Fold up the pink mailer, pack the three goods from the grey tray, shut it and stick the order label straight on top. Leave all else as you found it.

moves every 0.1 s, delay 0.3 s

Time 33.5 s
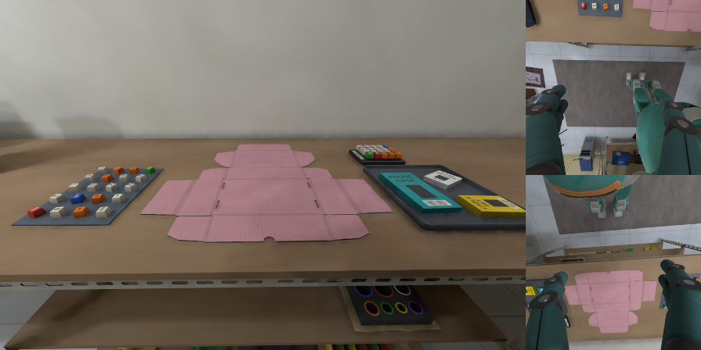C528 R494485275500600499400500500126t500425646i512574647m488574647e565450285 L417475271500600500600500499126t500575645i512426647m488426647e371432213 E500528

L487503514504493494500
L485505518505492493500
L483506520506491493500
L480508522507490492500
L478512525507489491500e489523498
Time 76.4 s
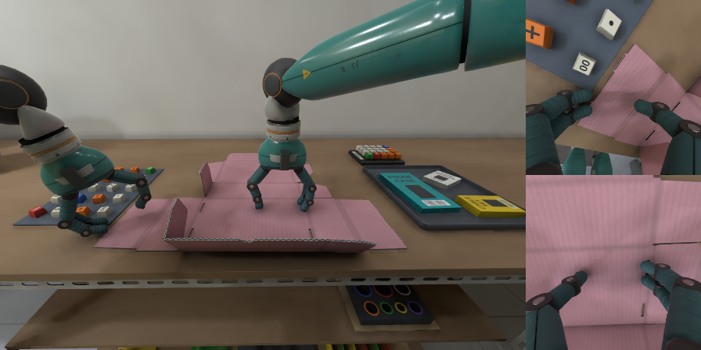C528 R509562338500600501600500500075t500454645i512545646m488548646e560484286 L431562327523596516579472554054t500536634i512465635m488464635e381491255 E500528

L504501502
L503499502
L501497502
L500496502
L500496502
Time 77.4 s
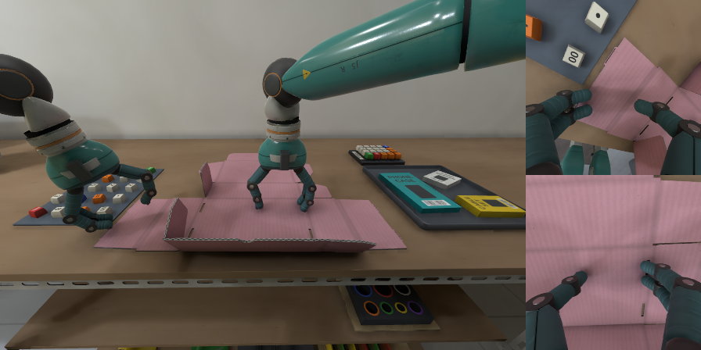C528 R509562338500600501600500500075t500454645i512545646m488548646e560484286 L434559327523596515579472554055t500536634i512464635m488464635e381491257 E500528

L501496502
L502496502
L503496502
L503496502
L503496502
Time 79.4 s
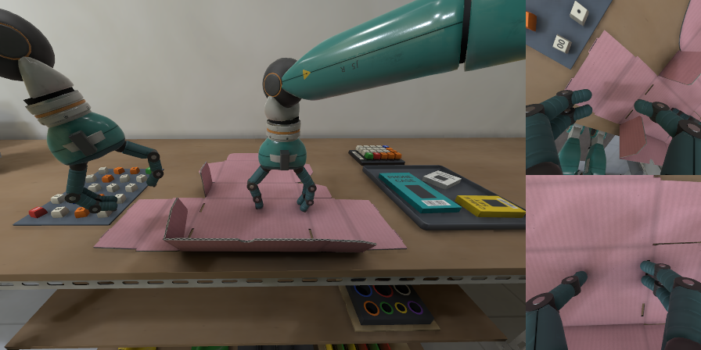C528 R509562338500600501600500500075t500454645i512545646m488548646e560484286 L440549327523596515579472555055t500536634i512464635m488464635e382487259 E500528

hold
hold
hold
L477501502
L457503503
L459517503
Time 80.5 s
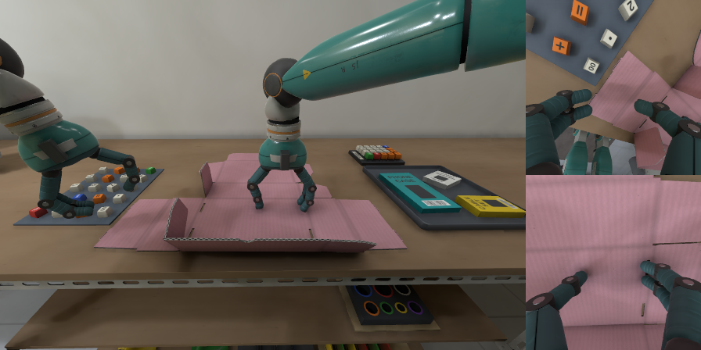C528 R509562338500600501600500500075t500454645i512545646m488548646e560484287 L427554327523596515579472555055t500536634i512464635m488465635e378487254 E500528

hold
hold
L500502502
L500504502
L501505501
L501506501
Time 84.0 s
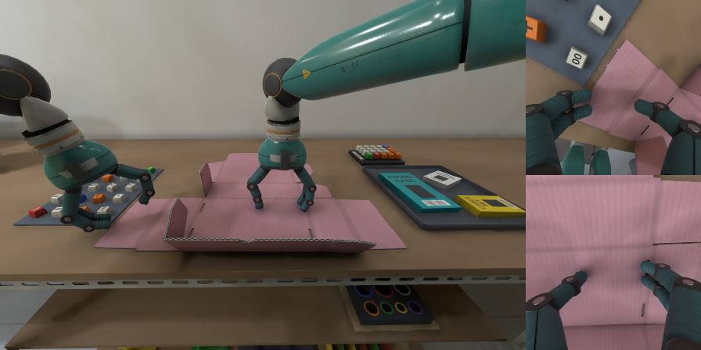C528 R509562338500600501600500500075t500454645i512545646m488548646e560484286 L433559327523596515579472555055t500536634i512464635m488465635e381491256 E500528

L502496502
L502496502
L503496502
L503496502
L503496501
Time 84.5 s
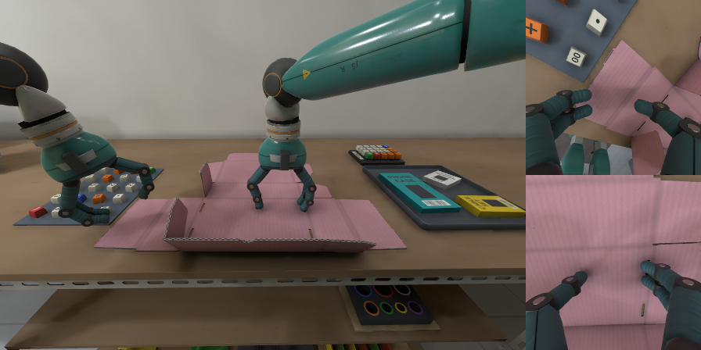C528 R509562338500600501600500500075t500454645i512545646m488548646e560484286 L434556327523596515579473555055t500536634i512464635m488465635e381489257 E500528

L502497501
L502497502
L503497502
L504497502
L504497502
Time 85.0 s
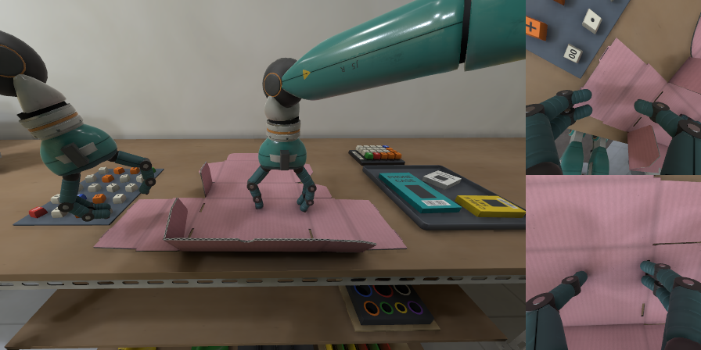C528 R509562338500600501600500500075t500454645i512545646m488548646e560484286 L435553327523596516579472555055t500536634i512464635m488465635e381488257 E500528

L504497502
L504497501
L504497501
L504497502
L504498502
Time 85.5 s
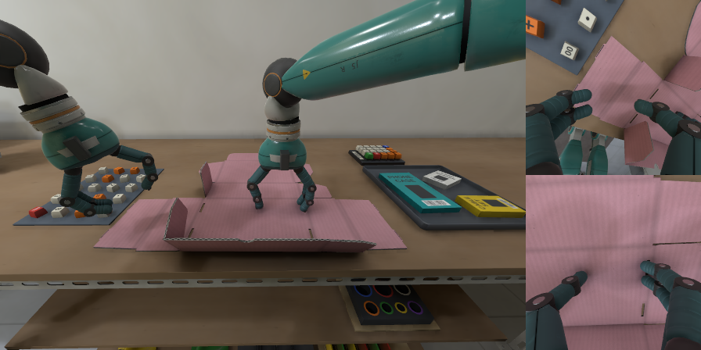C528 R509562338500600501600500500075t500454645i512545646m488548646e560484286 L437551327523596515579472555055t500536634i512464635m488465635e381487258 E500528

L505498502
L505498502
L504498502
L504499502
hold
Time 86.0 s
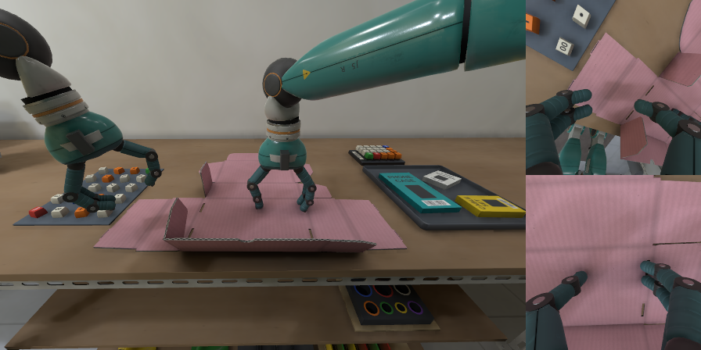C528 R509562338500600501600500500075t500454645i512545646m488548646e560484286 L440548327523596516579472555055t500536634i512464635m488465635e382487259 E500528

hold
L496501500500500500500
L481503494
L466507488500499500500
L468520488
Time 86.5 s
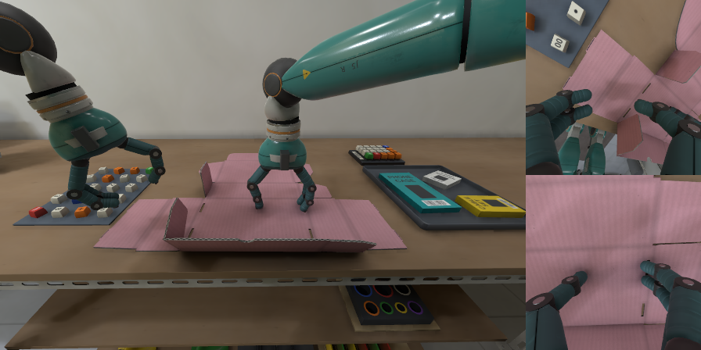C528 R509562338500600501600500500075t500454645i512545646m488548646e560484286 L441547327523596515579472555055t500536634i512464635m488465635e383486260 E500528

L481532492500499500500
L492532496
L498524500
L500513502
L500506502
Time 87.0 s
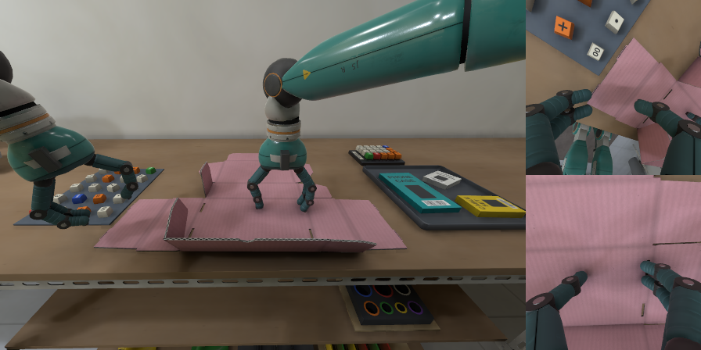C528 R509562338500600501600500500075t500454645i512545646m488548646e560484287 L429555322523596516578472555055t500536634i512464635m488465635e376487251 E500528

hold
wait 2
L500503501
L500505502
L500506502
L500506502
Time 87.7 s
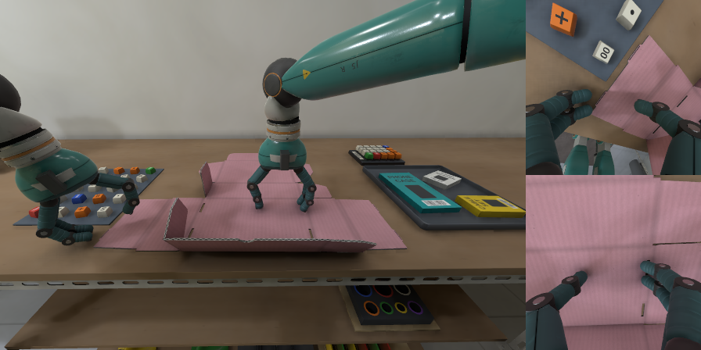C528 R509562338500600501600500500075t500454645i512545646m488548646e560484286 L429561321522596516578472555055t500536634i512464635m488465635e376490251 E500528

L500506502
L499505502
L500501502
hold
hold
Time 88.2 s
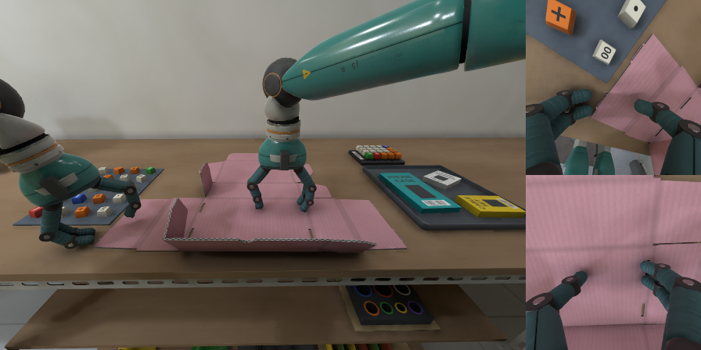C528 R509562338500600501600500500075t500454645i512545646m488548646e560484286 L429563321522596516578472555054t500536634i512465635m488465635e377491251 E500528

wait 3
L500501501
L502501501i500499500
L504501502
L506502502
L506502502
L506501501
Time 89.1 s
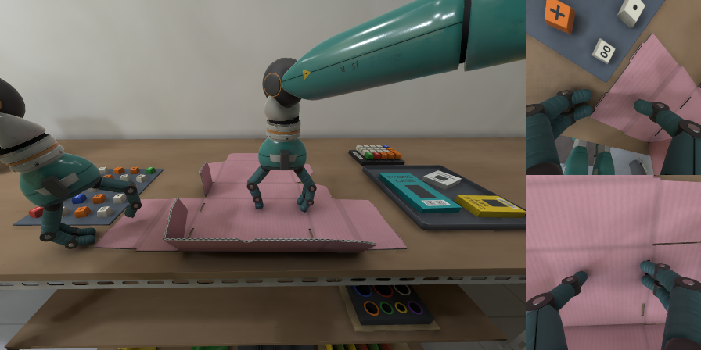C528 R509562338500600501600500500075t500454645i512545646m488548646e560484286 L429563321522596516578472556054t500536634i512465635m488465635e377491251 E500528

L507502501
L508502501
L500501502500500500500m500504500
L499502501499500499500
L499502501499499499500m500506500
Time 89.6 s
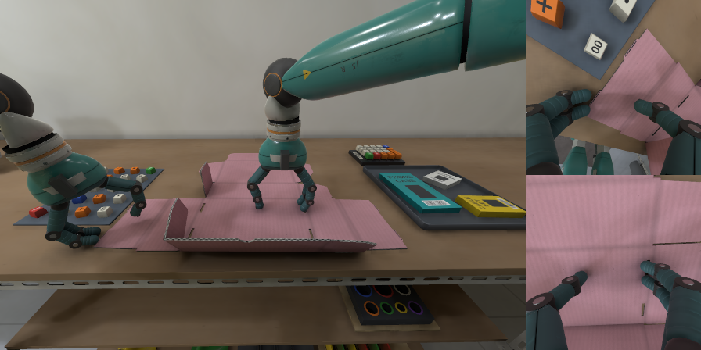C528 R509562338500600501600500500075t500454645i512545646m488548646e560484286 L431563321522596517579473555056t500536634i512464635m488462635e378491252 E500528

hold
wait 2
L503502501m500505499
L504502501
L504500501
L504498501
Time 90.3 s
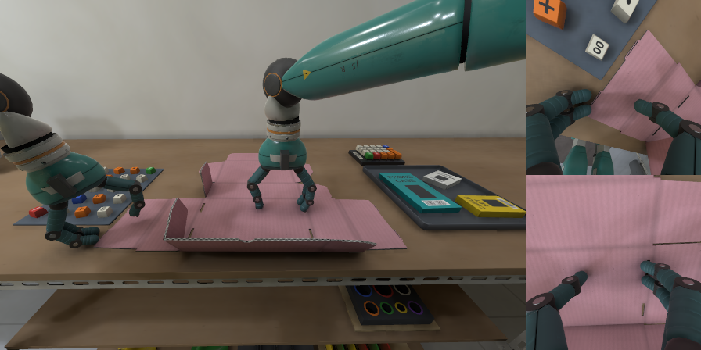C528 R509562338500600501600500501075t500454645i512545646m488548646e560484286 L431563321522596516579473556055t500536634i512464635m488463636e378491252 E500528

L504495501m500506499
L504493501
L505490501m500507499
L507488501
L509486501
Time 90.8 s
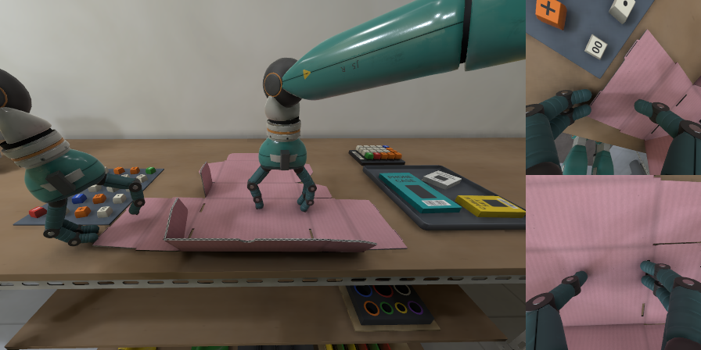C528 R509562338500600501600500501075t500454645i512545646m488548646e560484286 L431561321522596516579473555056t500536634i512464635m488463636e378491252 E500528

L511485502m500508499
L514486502m500509498
L516487502m500510498
L518488501
L518491502m500511498
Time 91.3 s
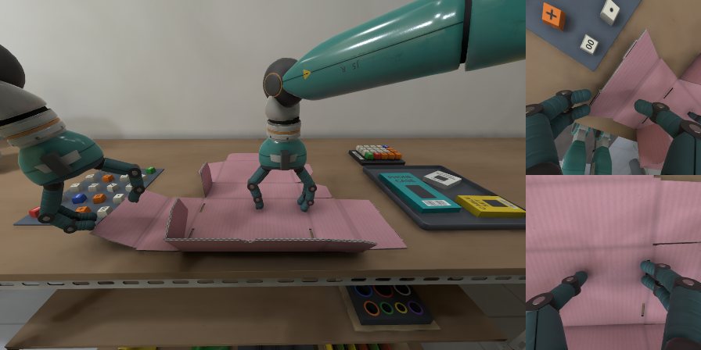C528 R509562338500600501600500501075t500454645i512546646m488548646e560484286 L433554321521596516579473555056t500536634i512464635m488462636e378488253 E500528

L513497502m500510499
Lm500509500
Lm500507501
Lm500506502
L503503503t500499499i500503497m500505499
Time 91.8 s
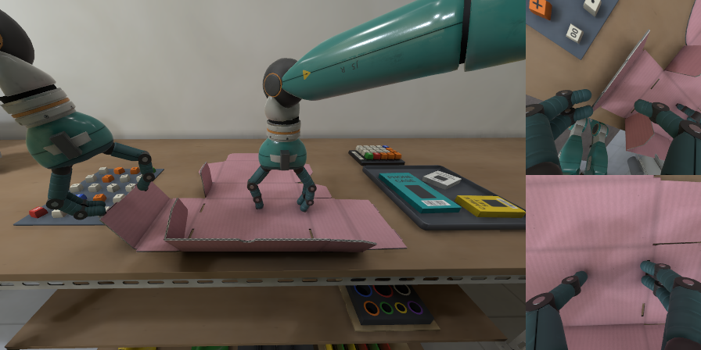C528 R509562338500600501600500501075t500454645i512545646m488548646e559484287 L439548321522596516579473556054t500536634i512464635m488467633e379486256 E500528

L499500503501502498500t500498500i500502500m500501500
L494496503501505498500t500495499i500504500m500503499
L491497502501509498500t500492498i500505500m500505498
L492502501501513497500t500492498i500506499m500507498
L492506500501516496500t500494498i500505498m500506498
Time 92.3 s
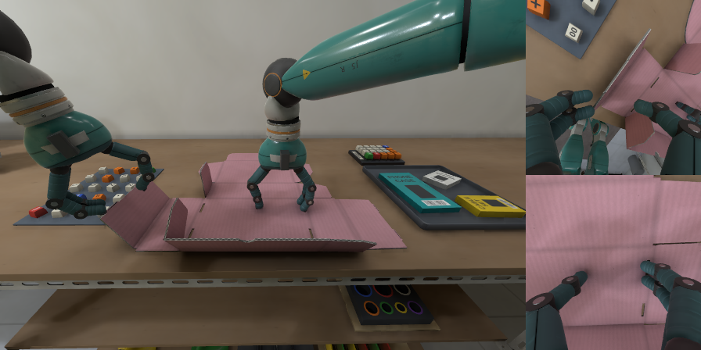C528 R509562338500600501600500501075t500454645i512545646m488548646e559484287 L439547321523596515580472554051t500535633i512466634m488467633e379486255 E500528

L493506500501517497500t500506500i500497498m500496500
L493507500501516497500t500507500
L493508499501516497500
L493508500501516497500m500498500
L494508500501516497500
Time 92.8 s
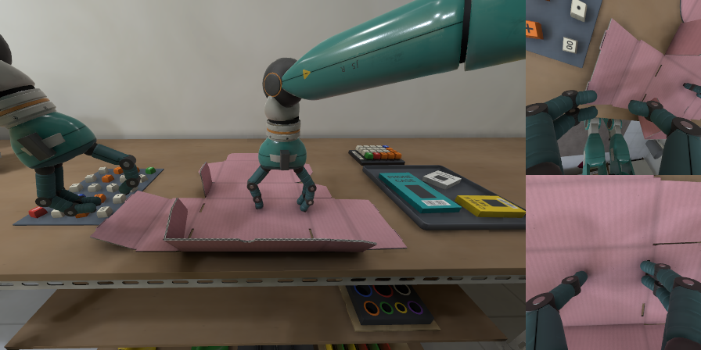C528 R509562338500600501600500501075t500454645i512545646m488548646e560484286 L435548320531594510589467530042t500530631i512470633m488471632e377486253 E500528

L495513500500514497500
L495519500500511497500
L497527500500506497500
L500533501500502497500
L507525501500500497500
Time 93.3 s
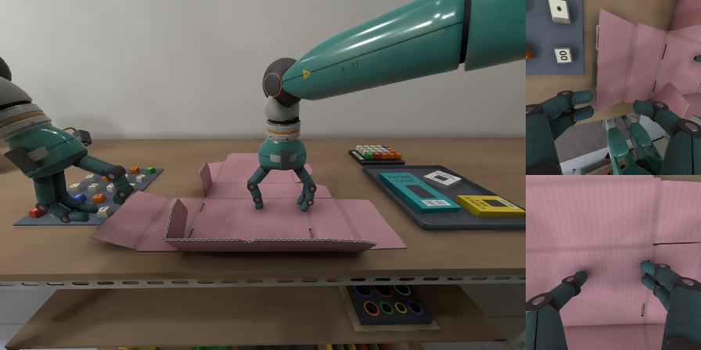C528 R509562338500600501600500501075t500454645i512545646m488548646e560484286 L432553319538592502592462504050t500534631i512467632m488467632e377489252 E500528

L514511501
L518501502
L520500501500500499500
L520491502500500495500
L520480502500500490500
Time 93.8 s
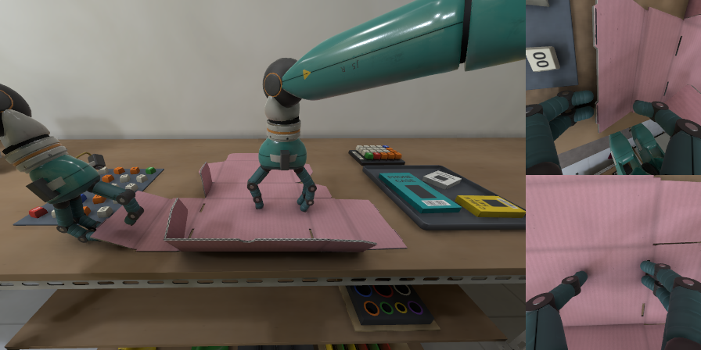C528 R509562338500600501600500501075t500454645i512545646m488548646e560484286 L435563319542591501591458501049t500534631i512467632m488467632e379495252 E500528

L519472502499500488500
L519470502499500489500
L522470502500500491500
L525472502500500493500
L529475502500500495500
